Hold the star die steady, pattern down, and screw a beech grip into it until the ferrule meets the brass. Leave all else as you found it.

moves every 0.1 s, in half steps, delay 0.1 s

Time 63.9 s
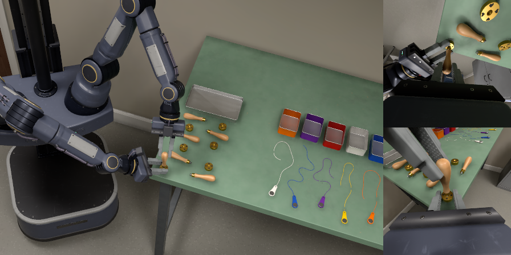C553 R515917520584547528532500405029e404841512 L513899520494583445600504494023e484801604

L497504501500540500500
L497504501500542500500
L497504501500542500500
L497504501501542498500
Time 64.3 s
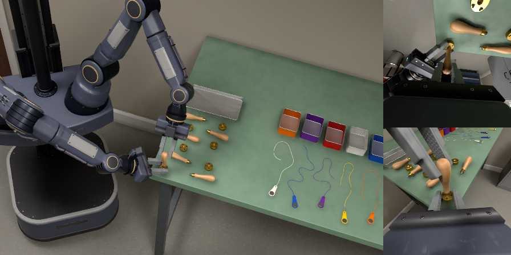C553 R515917520584547528532500405029e404841512 L513899520479583448595504468023e488802601

L497504501501542498500
L497504501501542498500
L497504501501540498500
L497504501501542498500
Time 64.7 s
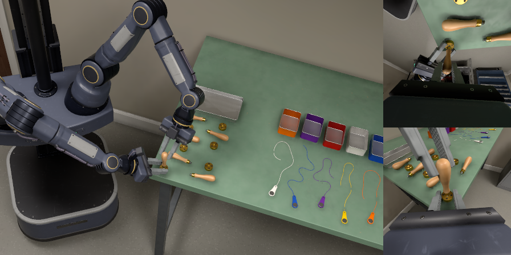C553 R515917520584547528532500405029e404841512 L514899520465583456581504442023e494806597

L496502500500542500500
L496502500500540500500e533522482
L496502500500526500500
hold
